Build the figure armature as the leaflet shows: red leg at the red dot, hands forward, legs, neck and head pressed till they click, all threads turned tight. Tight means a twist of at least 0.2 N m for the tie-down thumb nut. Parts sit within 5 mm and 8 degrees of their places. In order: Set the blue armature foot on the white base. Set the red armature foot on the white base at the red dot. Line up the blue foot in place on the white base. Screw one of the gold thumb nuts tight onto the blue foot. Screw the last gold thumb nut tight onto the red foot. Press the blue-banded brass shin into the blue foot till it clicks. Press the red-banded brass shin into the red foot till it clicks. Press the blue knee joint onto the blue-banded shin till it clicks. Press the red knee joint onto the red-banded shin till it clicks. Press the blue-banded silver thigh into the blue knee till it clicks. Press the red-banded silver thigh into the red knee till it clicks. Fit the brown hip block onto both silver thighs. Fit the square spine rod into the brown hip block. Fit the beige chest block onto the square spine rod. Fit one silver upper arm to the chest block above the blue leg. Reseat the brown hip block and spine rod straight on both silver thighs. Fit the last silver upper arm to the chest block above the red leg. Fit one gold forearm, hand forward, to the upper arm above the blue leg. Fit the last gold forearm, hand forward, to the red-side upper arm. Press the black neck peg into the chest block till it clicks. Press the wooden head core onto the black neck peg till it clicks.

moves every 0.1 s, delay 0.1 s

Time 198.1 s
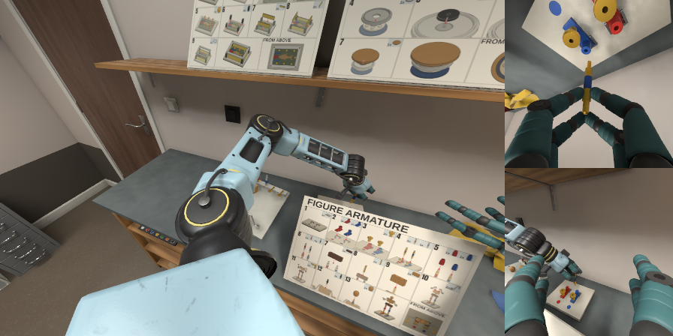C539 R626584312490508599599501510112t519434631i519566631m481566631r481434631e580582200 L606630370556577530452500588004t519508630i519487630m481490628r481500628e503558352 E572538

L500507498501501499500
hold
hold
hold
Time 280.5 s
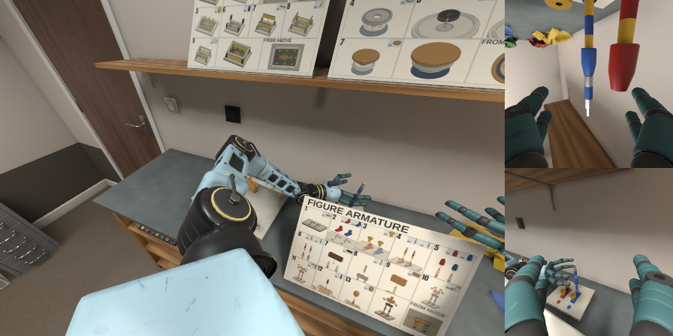C539 R626584312490508599599501510112t519434631i519566631m481566631r481434631e580582201 L599624368599501512488500599110t519565631i519438632m481438631r481562632e485574353 E572538

hold
L499494498500500501500t500488500i500511500m500511500r500489500
L499490498500499502500
L500487499499499503500i500511500m500511500r500489500
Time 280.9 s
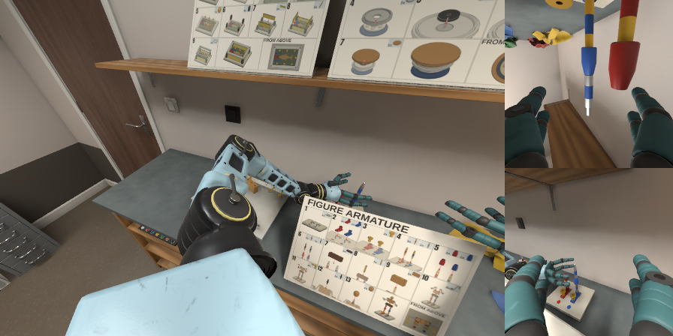C539 R626584312490508599599501510112t519434631i519566631m481566631r481434631e580582201 L599623367599502512488500599105t519560632i519439632m481439632r481561632e484574353 E572538

L501485499498498504500t500490499i500510499m500510499r500490499
L502483500496497507500t500489499i500510499m500510499r500490499
L503481500494495511500t500488500i500510500m500511500r500490500
L504481500493494514500t500487500i500511500m500511500r500489500
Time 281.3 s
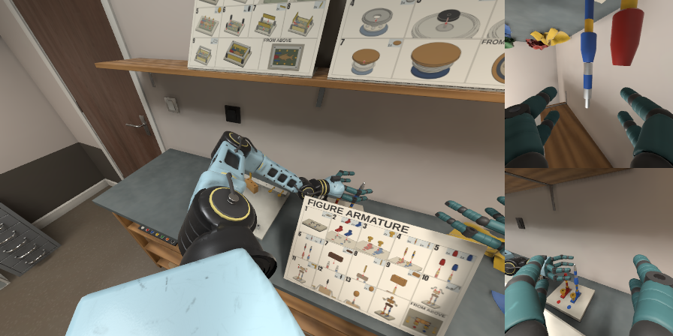C539 R626584312490508599599501510112t519434631i519566631m481566631r481434631e580582201 L599618368598508516484502599078t519547631i519452631m481452631r481548631e482571353 E572538

L505481499492494516500t500487500i500512500m500512500r500488500
L506484498491493516500t500490500i500511500m500512500r500489500
L506486497491493517500t500495500i500510500m500510500r500490500
L507488497491491517500t500497500i500505500m500505500r500495500
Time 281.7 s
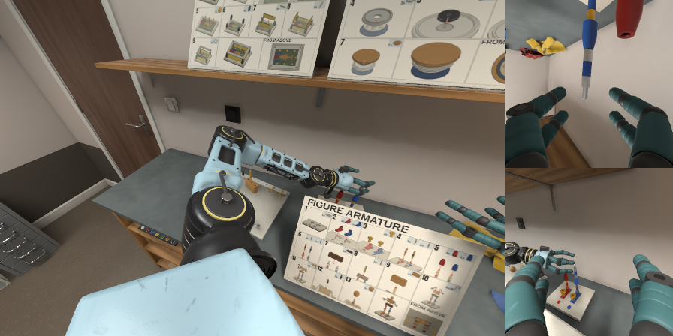C539 R626584312490508599599501510112t519434631i519566631m481566631r481434631e580582201 L601613369593528522475508596052t519533631i519464631m481464631r481536631e479567354 E572538

L506490498492490518500
L506492498492489519500t500494500i500507499m500507499r500493499
Re499499503 L506492499492488519500t500499500i500501500m500501500r500498500e525482500
L506492498493488518500t500501500r500499500e528483499
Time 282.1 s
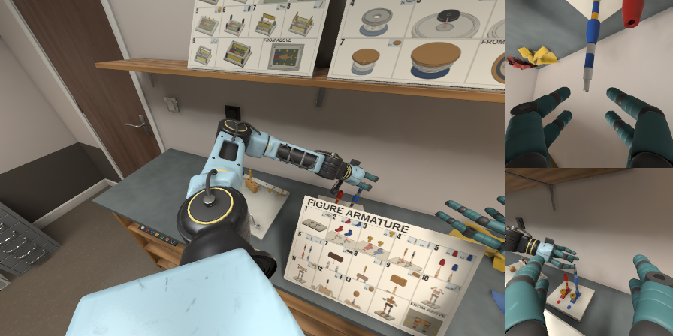C539 R626584312490508599599501510112t519434631i519566631m481566631r481434631e580582201 L603610369582548529461511592043t519529631i519470631m481470631r481530631e483562354 E572538

L506491499494487517500e531482497
L506492499495486517500i500499500
L506492499496485517500
L505493499497487514500
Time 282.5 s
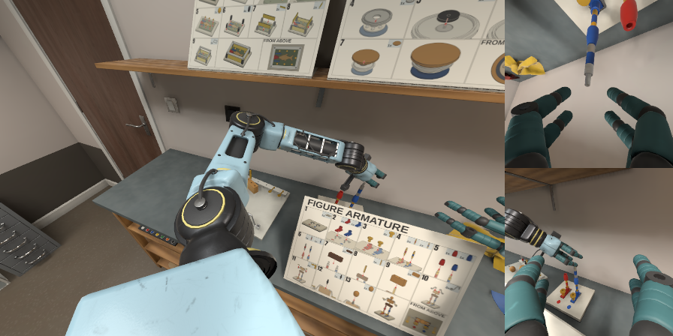C539 R626584312490508599599501510112t519434631i519566631m481566631r481434631e580582201 L605608370566566536446508584046t519531631i519469631m481469631r481530631e492556354 E572538

L505495498498489511500
L503497499498491509500
L502499499499492508500
L501499499
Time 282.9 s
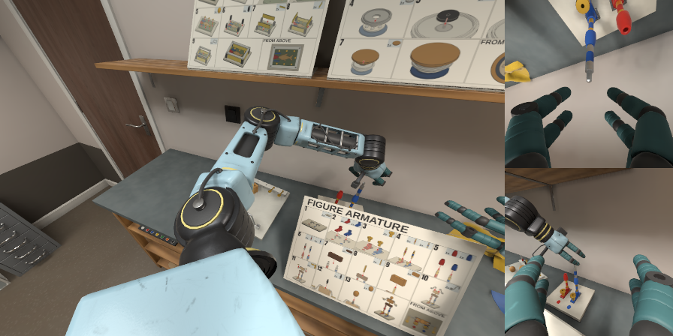C538 R626584312490508599599501510112t519434631i519566631m481566631r481434631e580582201 L607607370551575542435502576046t519531631i519469631m481469631r481531631e502553352 E572538

hold
hold
L499499498500499500500
hold
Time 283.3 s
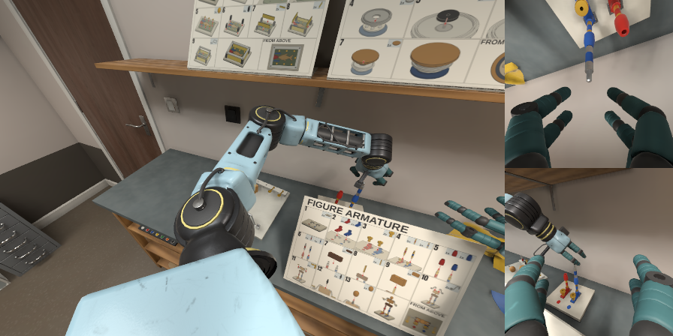C539 R626584312490508599599501510112t519434631i519566631m481566631r481434631e580582201 L607607370547577543432500574046t519531631i519469631m481469631r481531631e505552351 E572538

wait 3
L499499499
hold
L499500499
hold
hold
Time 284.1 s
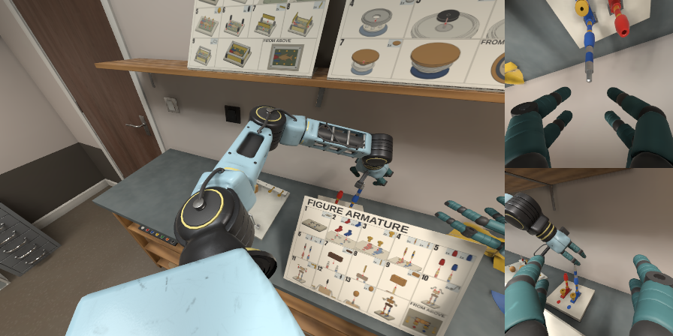C539 R626584312490508599599501510112t519434631i519566631m481566631r481434631e580582201 L607607370547577543432500573046t519531631i519469631m481469631r481531631e505552351 E572538

hold
L499506499500501500500t500496500i500505500m500505500r500495500
L500514499t500495500
L500521499i500505500m500505500r500495500
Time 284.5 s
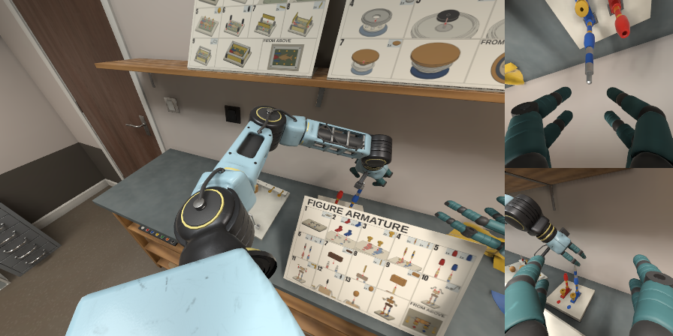C538 R626584312490508599599501510112t519434631i519566631m481566631r481434631e580582201 L607609370547577543432500573043t519530631i519470631m481470631r481529631e505552351 E572538

L499522499t500495500i500505500m500506500r500495500
L499519499t500495500i500505500m500505500r500495500
L498514499t500495500i500505500m500506500r500495500
L498508498t500495500i500505500m500506500r500495500
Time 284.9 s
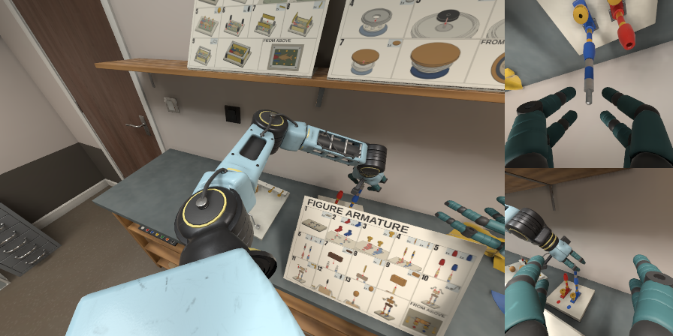C539 R626584312490508599599501510112t519434631i519566631m481566631r481434631e580582201 L607616371547577543432500574031t519524631i519476631m481477631r481523631e506555351 E572538

L499503498t500495500i500505500m500506500r500495500
Lt500495500i500505500m500506500r500495500
Lt500495500i500505500m500506500r500495500
Lt500495500i500505500m500506500r500495500
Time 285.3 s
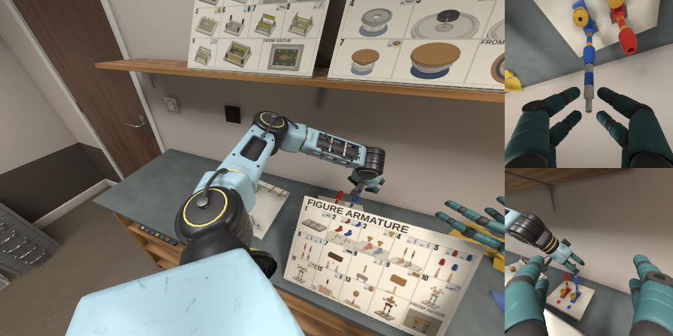C539 R626584312490508599599501510112t519434631i519566631m481566631r481434631e580582201 L607618370547577543432500574020t519518631i519482631m481483631r481518631e507555351 E572538

Lt500495500i500505500m500506500r500495500
Lt500495500i500505500m500506500r500495500
Lt500495500i500505500m500506500r500495500
Lt500501500i500501500m500506500r500495500
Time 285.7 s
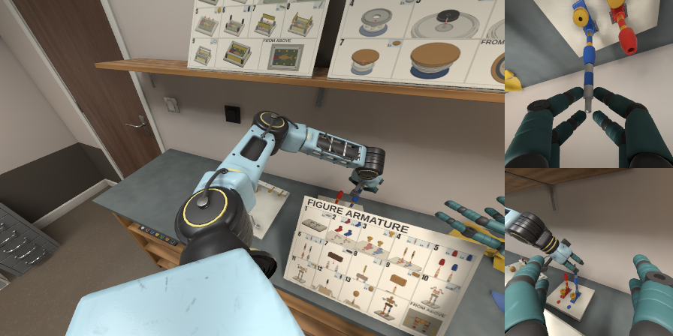C539 R626584312490508599599501510112t519434631i519566631m481566631r481434631e580582201 L607618370547577543432500574010t519513631i519486632m481490631r481512631e507555351 E572538

Lt500501500m500506500r500495500
Lr500495500
Lt500498499i500504499m500502499r500499499
Lt500489496i500516493m500514492r500486493
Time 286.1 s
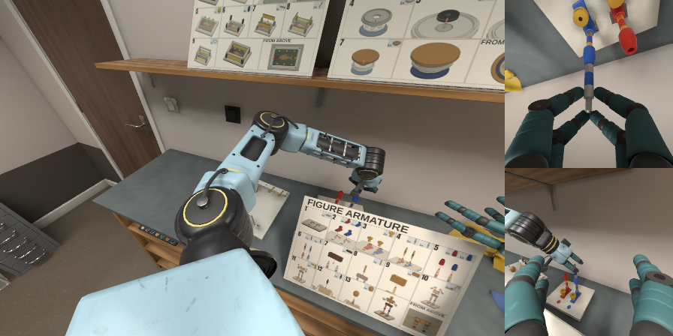C539 R626584312490508599599501510112t519434631i519566631m481566631r481434631e580582201 L607618370547577543432500574011t519514631i519486632m481494632r481508632e507555351 E572538

Lt500481491i500529485m500526483r500474484
L499500499t500476487i500535477m500532476r500467477
L499502499
L499504498t500480490i500531481m500528480r500472481
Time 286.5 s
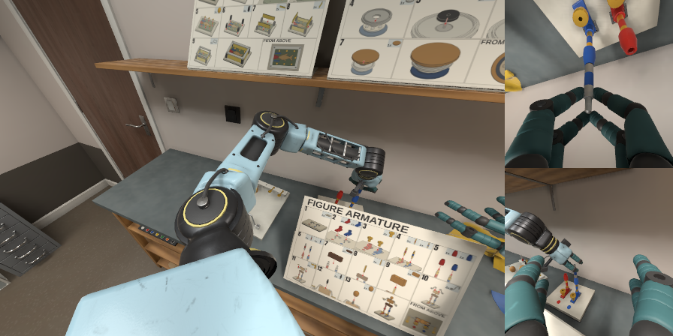C539 R626584312490508599599501510112t519434631i519566631m481566631r481434631e580582201 L607618371547577543432500574006t519511630i519489631m481496630r481506630e507555351 E572538

L499505498t500486494i500523488m500521488r500480488
L499507499i500524487m500521487r500479487
L499509500t500484492i500527485m500524484r500476485
L499510500t500481491i500530482m500527481r500473482
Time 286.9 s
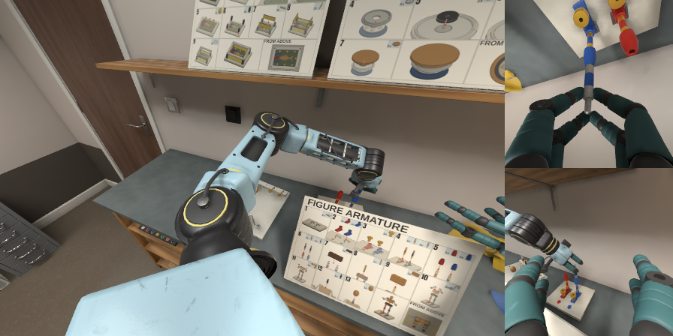C538 R626584313490508599599500510112t519434631i519566631m481566631r481434631e580582201 L608619371548577543432500574006t518511630i519488631m481496630r481506630e508556351 E572538

Lt500479489i500533479m500530478r500470479
Li500534478m500531477r500469478
Lt501478488
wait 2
L500500500500500500500
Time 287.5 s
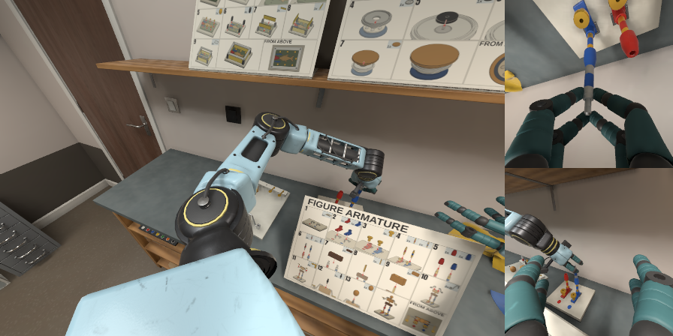C538 R627584313490508599599500510112t519434631i519566631m481566631r481434631e580582202 L608619371548577543432501574005t518510630i519489631m481496630r481506630e508556351 E572538

hold
hold
hold
hold
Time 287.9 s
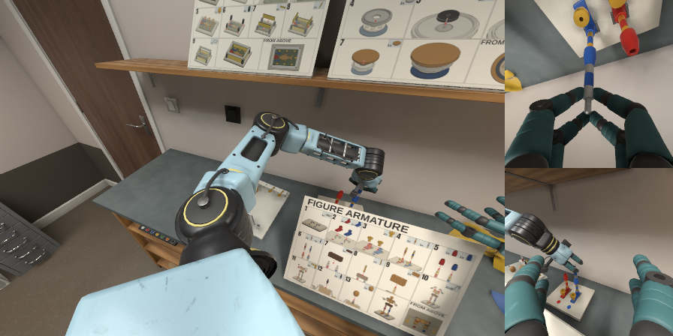C538 R626584313490508599599501510112t519434631i519566631m481566631r481434631e580582201 L608619371547577543432501574005t519510630i519489631m481496630r481506630e507556351 E572538

hold
L499499498m500530477r500470478
Lm500529477r500471478
hold
Lm500528477r500472478
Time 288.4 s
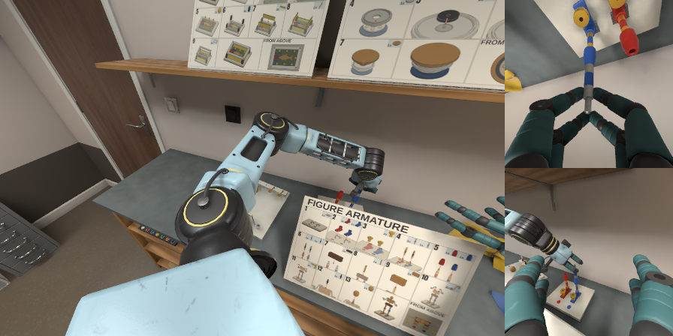C538 R626584312490508599599501510112t519434631i519566631m481566631r481434631e580582201 L608619370548577543432501574005t519510630i519489631m481496630r481506630e507556351 E572538

Lm500527477r500473478
Lm500526478
Lr500474479
Lm500525479r500475480
L499500499t500484492i500526486m500516487r500484488
L499504499t500495498i500508497m500500498r500500498
L498508499501500501500t500501500i500499500m500491501r500509501
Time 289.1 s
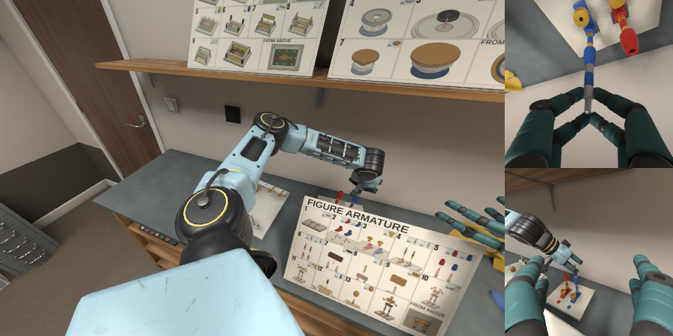C538 R626584312490508599599501510112t519434631i519566631m481566631r481434631e580582201 L607619370548577543433501574006t519510630i519488631m481496627r481507627e507556351 E572538

L498509499t500503500i500497500m500489502r500511502
Lt500505500i500495500m500487502r500512502
Lt500520501i500482500m500476503r500521503
Li500481499m500479502r500519502
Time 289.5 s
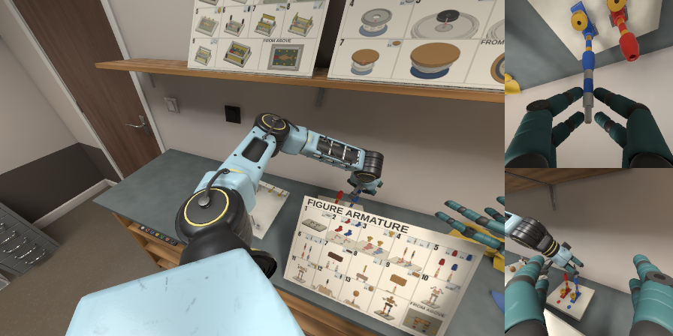C539 R626584312490508599599501510112t519434631i519566631m481566631r481434631e580582201 L607621371547577543432500574014t519515630i519484631m481485629r481517629e507557350 E572538

Lt500514501i500486500m500484502
Lt500504500i500494500r500507501
Li500499500r500502501
L500497499m500499500
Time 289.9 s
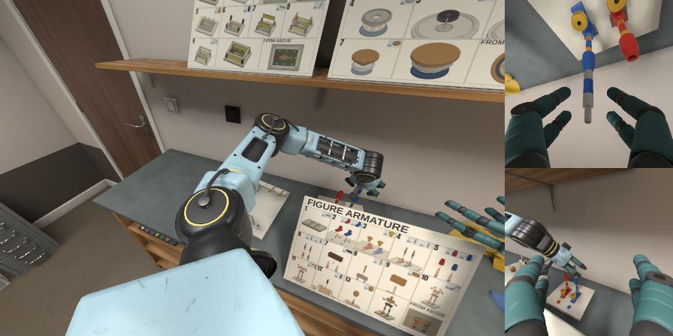C538 R626584312490508599599500510112t519434631i519566631m481566631r481434631e580582201 L607621371547577543432500574046t519531631i519469631m481467631r481533631e507557351 E572538

L500490498m500501500r500499500
L499480498
L495466499499499500500r500499500
L489459503498497500500r500499500
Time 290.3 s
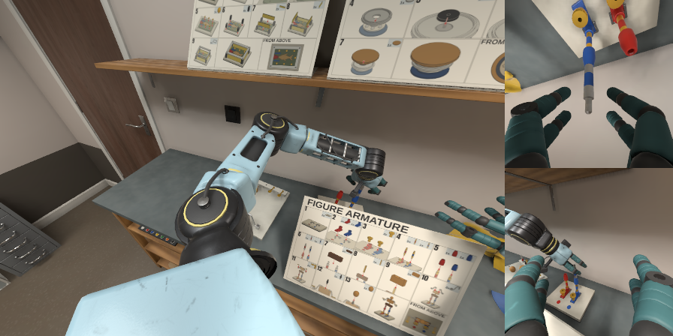C539 R626584312490508599599501510112t519434631i519566631m481566631r481434631e580582201 L607617370547577543433500574046t519531631i519469631m481467631r481533631e507556350 E572538

L473465512496493501500m500501500r500499500
L457478521495488502500r500499500
L444492528493484502500m500501500r500499500
L438502532492482502500m500501500
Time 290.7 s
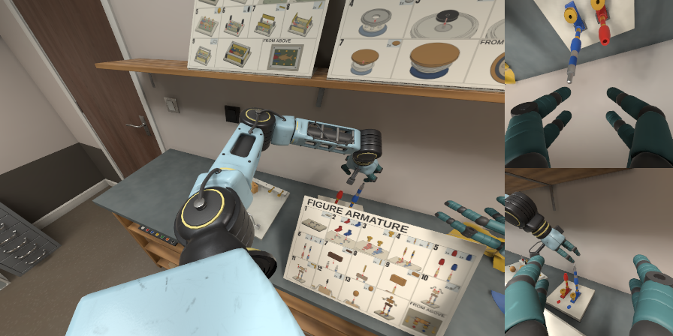C538 R626584312490508599599501510112t519434631i519566631m481566631r481434631e580582201 L597607375542579544426502567046t519531631i519469631m481468631r481532631e499554353 E572538

L435508533492481503500r500499500
L434511534493480503500
L433512534494480503500
L432513534494479503500
